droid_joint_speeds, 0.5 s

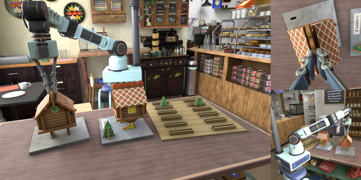R joints 51 66 81 60 -64 94 -15, 617 -214 228, 1 1 -100, -38 92 1, 7. Torso joints 408. Base. Camera 1284 114 427, -95 0 -31, 1 100 -4

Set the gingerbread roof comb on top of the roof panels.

[0.00, 0.00, -0.01, 0.00, 0.00, -0.01, 0.00, 0.84, 0.000, 0.000, 0.000, 0.000]
